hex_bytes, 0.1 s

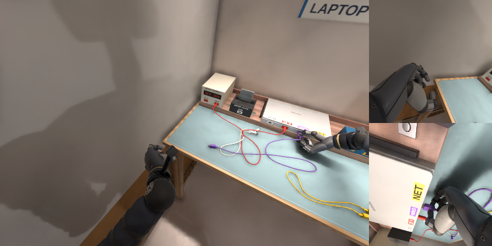R 545 537 479, -62 14 77, 2 99 -16, 0, tips 17 37 106, 19 59 107, 6 45 63, -10 43 56, -22 42 51. L -67 471 341, 39 58 72, 87 3 -50, 16, tips 17 -26 106, 17 -69 108, 6 -44 74, -10 -40 66, -21 -39 60. Base. Camera 1404, 0 69 72, 100 0 0

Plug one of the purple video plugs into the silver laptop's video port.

80D7FC809800800800FF580D8407CD80D7CD7CD800800800800800800800800800800800800800800800D53800800800800800800800800800800800800800800800800800800
